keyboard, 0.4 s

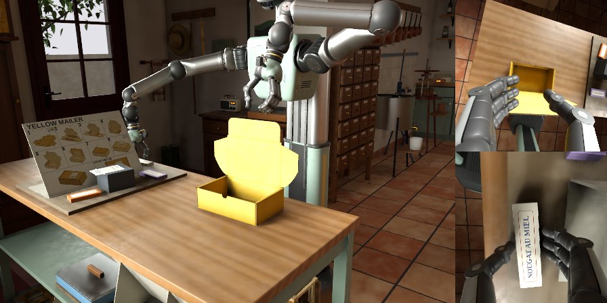R -435 475 1721, 14 98 -16, -57 -6 -82, 46, tips 0 -36 145, 23 28 147, 0 28 147, -23 32 147. L 90 155 1173, -34 91 -24, -80 -15 58, 40, tips 0 30 145, 23 -28 147, 0 -28 146, -23 -28 146. Base. Camera 510, -1 25 97, 100 3 0

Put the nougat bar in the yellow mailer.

R> x7 index 0 -6 0 middle 0 -6 0 ring 0 -2 0
